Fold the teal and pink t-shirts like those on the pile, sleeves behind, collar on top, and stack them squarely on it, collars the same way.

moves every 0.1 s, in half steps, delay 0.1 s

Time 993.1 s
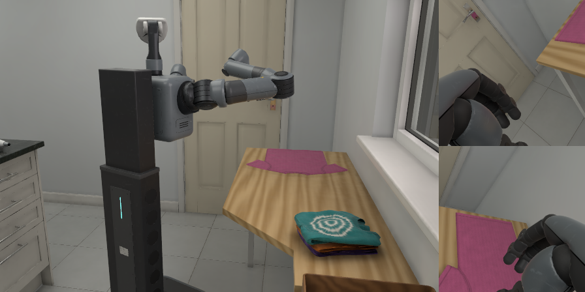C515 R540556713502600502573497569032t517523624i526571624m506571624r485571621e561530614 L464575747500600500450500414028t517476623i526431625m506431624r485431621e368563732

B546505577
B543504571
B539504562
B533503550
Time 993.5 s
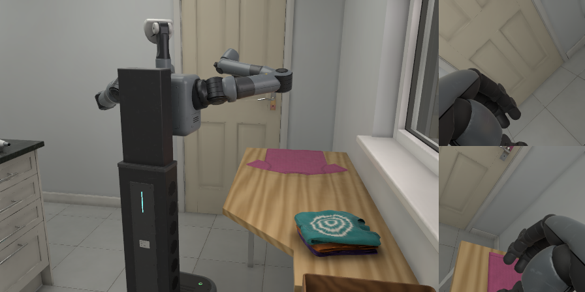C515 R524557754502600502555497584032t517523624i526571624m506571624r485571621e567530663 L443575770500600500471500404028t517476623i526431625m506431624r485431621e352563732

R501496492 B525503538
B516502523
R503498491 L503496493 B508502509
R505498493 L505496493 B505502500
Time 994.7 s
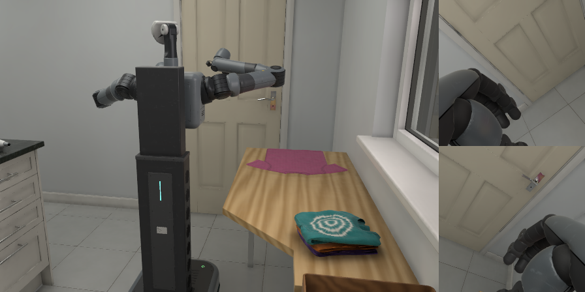C515 R514556796502600503542497590032t517523624i526571624m506571624r485571621e569530712 L431575801500600500485500401028t517476623i526431625m506431624r485431621e346563752

B561500492
B564499493
B566499493
B569499494
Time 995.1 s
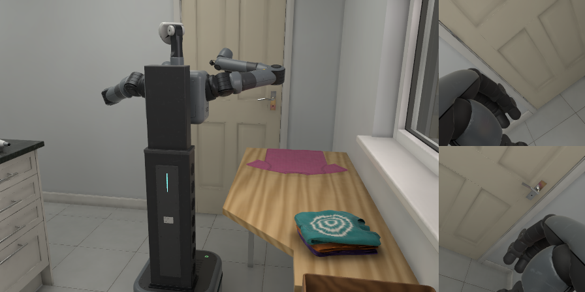C515 R518556822502600503543497590032t517523624i526571624m506571624r485571621e573530738 L435575827500600500484500401028t517476623i526431625m506431624r485431621e351563778

B569499496
B569499496
B567498497
B566498498
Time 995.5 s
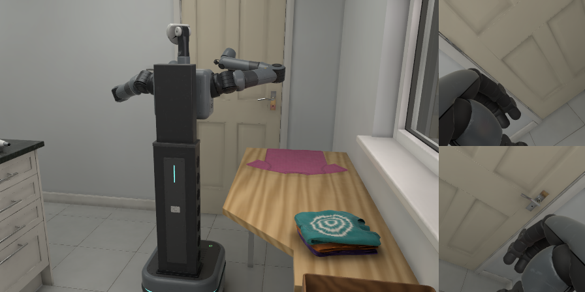C515 R524556852501600503543497590032t517523624i526571624m506571624r485571621e578530767 L441575857500600500484500401028t517476623i526431625m506431624r485431621e356563809

B562499500
B558499501
B553499501
B549499501
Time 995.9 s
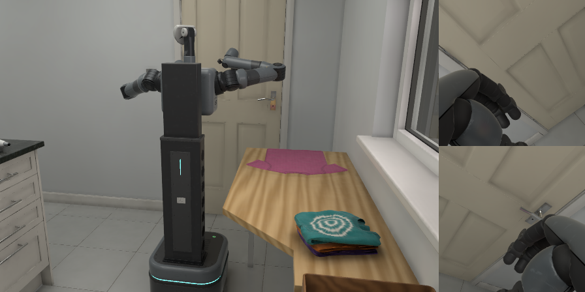C515 R529556879501600503544497590032t517523624i526571624m506571624r485571621e583530794 L447575885500600500483500401028t517476623i526431625m506431624r485431621e361563836

B542499502
B535499502
B528499502
B521499502
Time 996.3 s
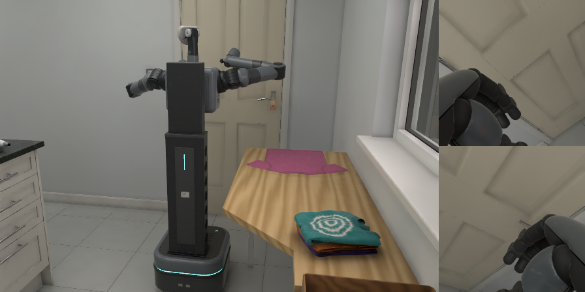C515 R533557898501600502544497590032t517523624i526571624m506571624r485571621e587530812 L450575904500600500483500401028t517476623i526431625m506431624r485431621e365563855

B513499502
hold
hold
hold
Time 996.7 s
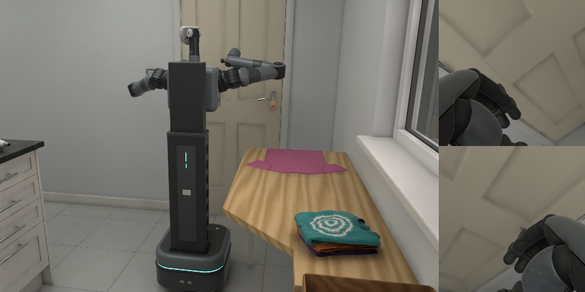C515 R533556904501600502543497590032t517523624i526571624m506571624r485571621e588530819 L451575910500600500483500401028t517476623i526431625m506431624r485431621e366563861

hold
hold
hold
B503500500
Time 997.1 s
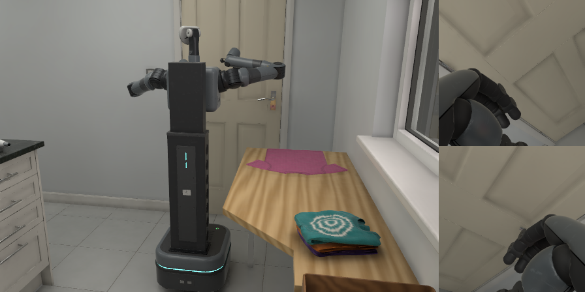C515 R533556903502600503543497590032t517523624i526571624m506571624r485571621e588530819 L450575909500600500484500401028t517476623i526431625m506431624r485431621e365563861

B512500501
B519500501
B517500502
B508500502
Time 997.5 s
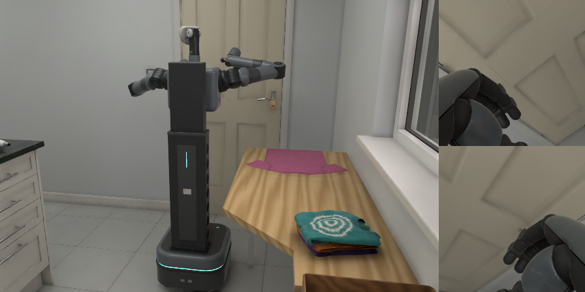C515 R534555906502600503544496590032t517523624i526571624m506571624r485571621e589530823 L452574912500600501483501401028t517476623i526431625m506431624r485431621e367563866

B501500498
B499500489
B500500479
L504500501 B501500471
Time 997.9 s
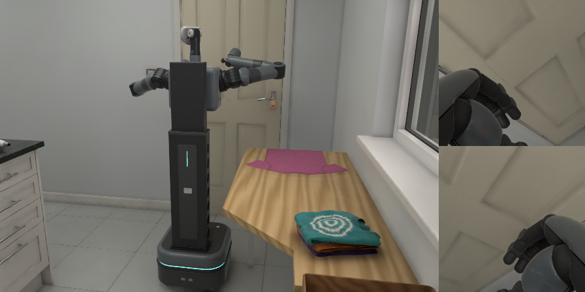C515 R535556909502600503544497590032t517523624i526571624m506571624r485571621e589530824 L452575915500600500483500401028t517476623i526431625m506431624r485431621e367563868

R508506509 B501500466
B501500461
B502500456
B502500450
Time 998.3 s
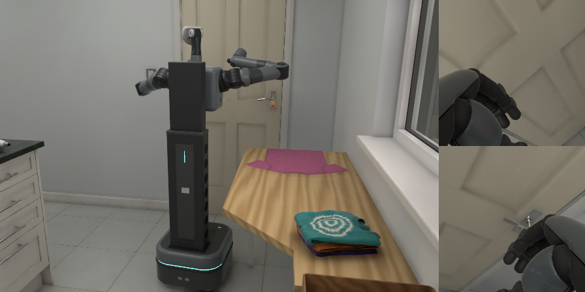C515 R548557903502600502553497585032t517523624i526571624m506571624r485571621e592530812 L466575917500600500473500404028t517476623i526431625m506431624r485431621e376563878

B501500446
R502502502 L502502502 B501500441
B502500436
R502500498 B502500432
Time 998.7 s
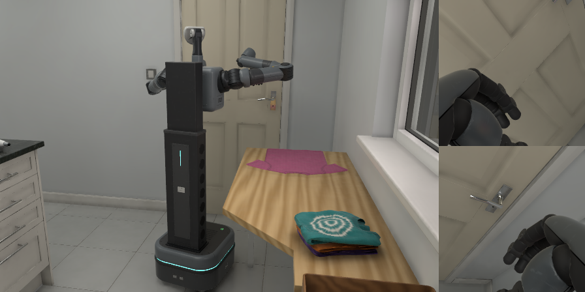C515 R565556888502600502566497575032t517523624i526571624m506571624r485571621e595530791 L487575915500600500458500409028t517476623i526431625m506431624r485431621e392563891

L502498498 B502500428
B502500424
B503500421
B503500419
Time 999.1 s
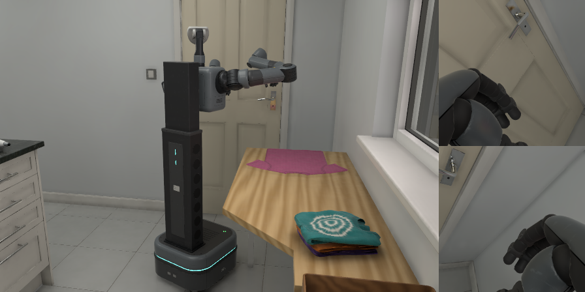C515 R585556864503600502580497559032t517523624i526571624m506571624r485571621e594530764 L515575908500600500439500421028t517476623i526431625m506431624r485431621e418563905

B502500418
R500498498 B502500416
B502500415
B503500415
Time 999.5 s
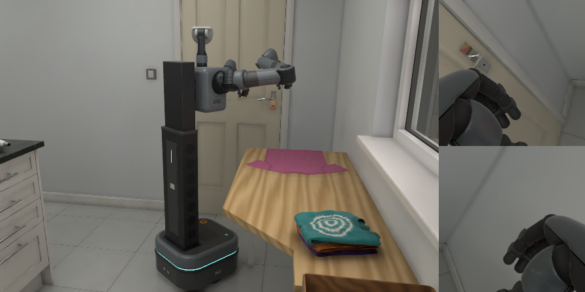C515 R602556833503600501593497538032t517523624i526571624m506571624r485571621e585530734 L544575893500600500422500438028t517476623i526431625m506431624r485431621e449563914

B503500415
B502500416
B502500418
B502500420
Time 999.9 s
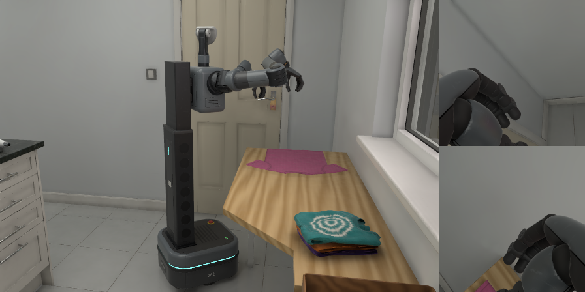C515 R610556798503600500599497513032t517523624i526571624m506571624r485571621e568530706 L570575870500600500408500460028t517476623i526431625m506431624r485431621e483563915

B503500423
B502500426
B502500429
B502500433
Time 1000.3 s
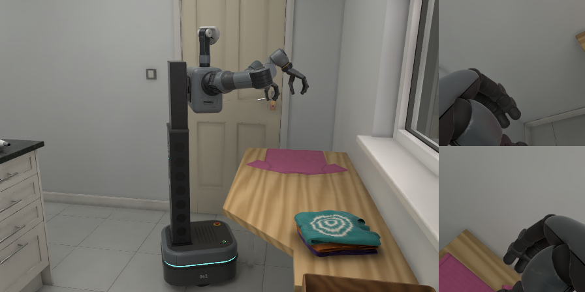C515 R609556764503600500599497489032t517523624i526571624m506571624r485571621e546530685 L586575844500600500402500483028t517476623i526431625m506431624r485431621e513563908

R498500500 B502500438
B502500443
B502500448
L500500502 B502500453
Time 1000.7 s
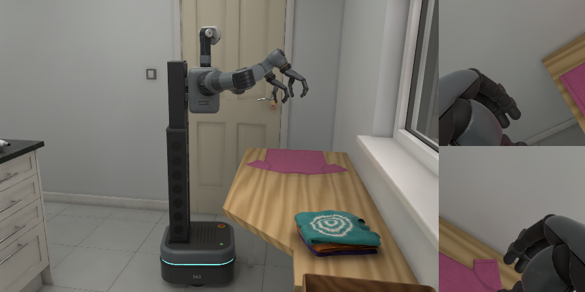C515 R602556737503600499595497470032t517523624i526571624m506571624r485571621e526530672 L596575820500600500400500502028t517476623i526431625m506431624r485431621e536563897

R500500502 B501500459
L498500502 B501500466
R498498502 L498500502 B501500472
R501498504 B501500478
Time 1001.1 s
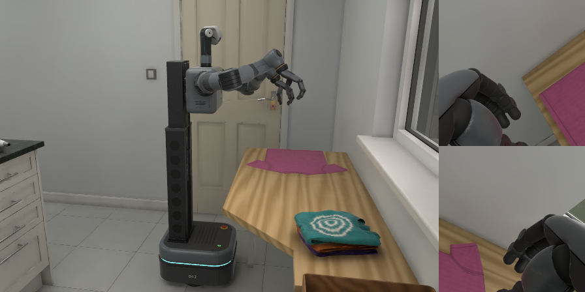C515 R595556721503600499591497458032t517523624i526571624m506571624r485571621e511530665 L599575804500600500401500515028t517476623i526431625m506431624r485431621e550563888

B500500485
L501500504 B500500492
hold
hold
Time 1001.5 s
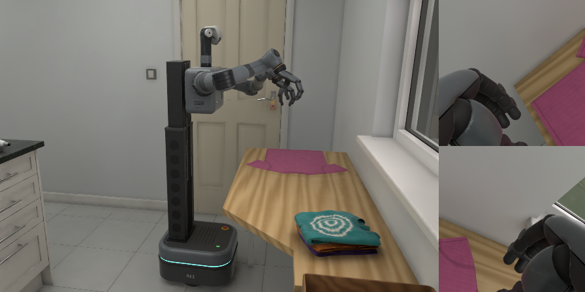C515 R592556715503600499589497454032t517523624i526571624m506571624r485571621e505530664 L600575797500600500402500520028t517476623i526431625m506431624r485431621e555563884

R500500502
hold
L500500498
hold
